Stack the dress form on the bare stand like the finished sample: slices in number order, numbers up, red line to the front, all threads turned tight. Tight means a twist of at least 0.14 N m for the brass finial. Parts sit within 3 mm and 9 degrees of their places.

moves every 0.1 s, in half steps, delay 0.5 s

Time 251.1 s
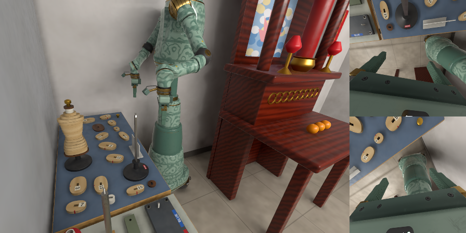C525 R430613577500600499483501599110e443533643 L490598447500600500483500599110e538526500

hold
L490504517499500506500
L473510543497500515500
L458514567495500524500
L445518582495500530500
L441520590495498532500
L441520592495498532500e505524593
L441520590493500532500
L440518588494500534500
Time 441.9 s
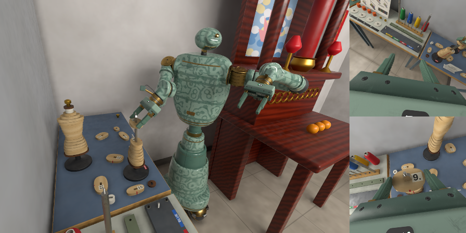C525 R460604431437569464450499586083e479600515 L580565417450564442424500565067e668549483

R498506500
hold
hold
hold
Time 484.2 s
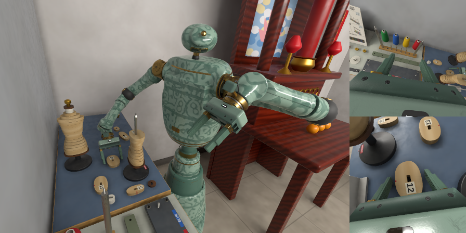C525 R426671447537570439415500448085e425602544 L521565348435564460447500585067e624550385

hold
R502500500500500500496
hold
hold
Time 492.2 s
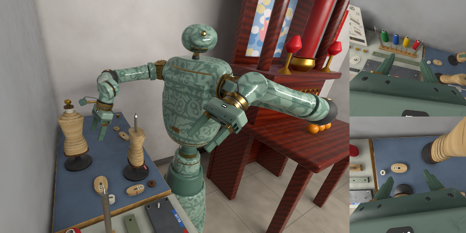C525 R419613418474596488442495582079e412564494 L521565348435565459447500585067e624550385

R495522481501542485500
R498524482501544485500
R502526483499544486500
R505528485496542484500
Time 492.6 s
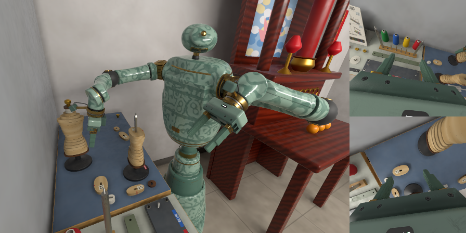C525 R416617413481598501471493596079e417563485 L521565348435565459447500585067e624550385

R505532485496542484500
R507532486494542485500
R509534488492542485500
R512538489491542486500
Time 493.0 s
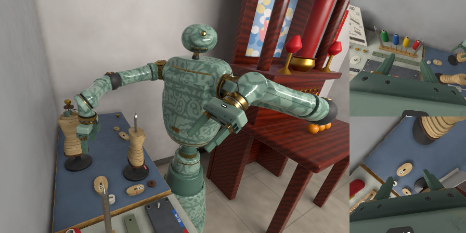C525 R415622409494600506503494600079e421564478 L521565348435565459447500585067e624550385

R514540491490542484500
R515544492488542484500
R517546494487542487500
R518548496485542487500
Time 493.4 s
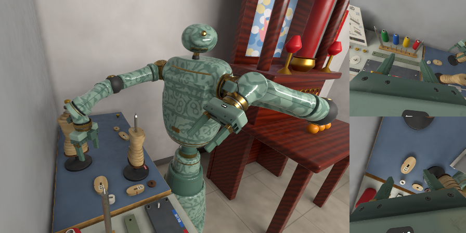C525 R417630406508600503534495594079e424568476 L521565348435564460447500585067e624550385

R519550495483540488500
R520552497483540490500
R518552498481540490500
R516546500484534491500
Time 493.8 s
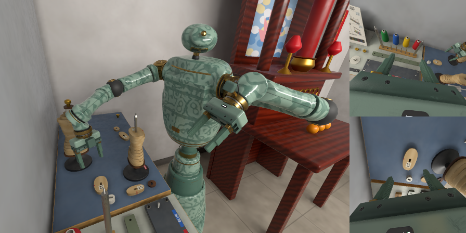C525 R420639404518598490562497578079e423575480 L521565348435564460447500585067e624550385

R515536501487526495500
R508520500491514498500
hold
hold
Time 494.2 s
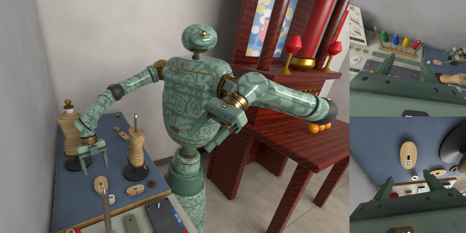C525 R424651403520594472583499556079e421584489 L521565348435564460447500585067e624550385

R500500502500500500500
hold
hold
hold
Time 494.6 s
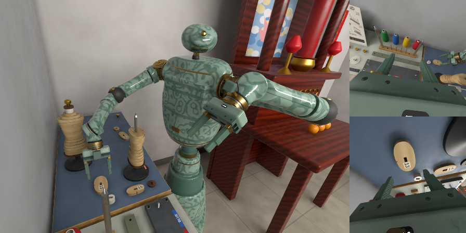C525 R426656403519591464589500546079e421588493 L521565348435564460447500585067e624550385

R499524502
R499548506500502500500
R501562506
R501560504
R499546504
R500530502
R500516502
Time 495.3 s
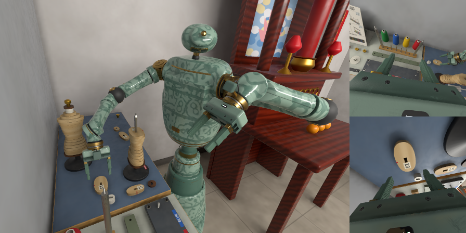C525 R426660403519591464589500546079e423590493 L521565348435564459447500585067e624550385

hold
hold
R500498500500500500477
hold
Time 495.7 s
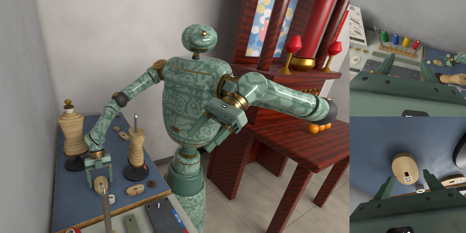C525 R426671404519591464589500545079e427595491 L521565348435565460447500585067e624550385

hold
hold
hold
R500500500500500500496
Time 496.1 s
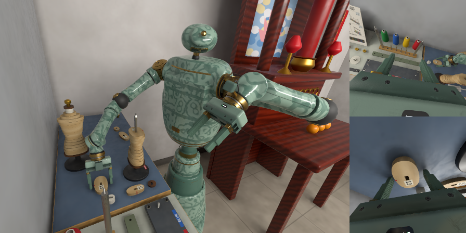C525 R426672404518591464589500545079e427595491 L521565348435564460447500585067e624550385

hold
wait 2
R500474502500498500500
R500450502502494501500
R502452508505482503500
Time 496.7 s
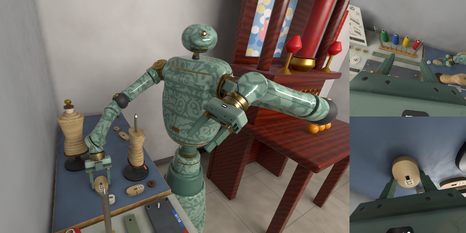C525 R426672404518591464589500545059e427595491 L521565348435564460447500585067e624550385

R503468514507470503500
R504478518507464503500
R503482520505464505500
R503484524505464503500
R504486526505462503500
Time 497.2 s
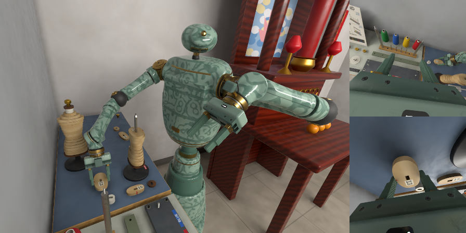C525 R426665405519592467586500551059e424592492 L521565348435564460447500585067e624550385

R502486526502462501500
R502488526502464501500
R502490526502464501500
R502490526502462501500
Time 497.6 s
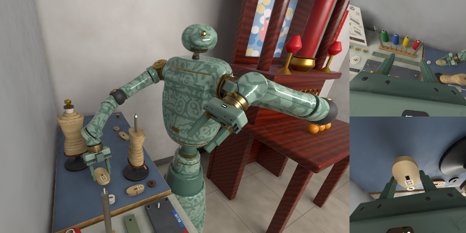C525 R427661409524594476570500572059e423589491 L521565348435564460447500585067e624550385

R502490526502462501500
R502492526500464500500
R502494526500464500500
R502496528502464500500
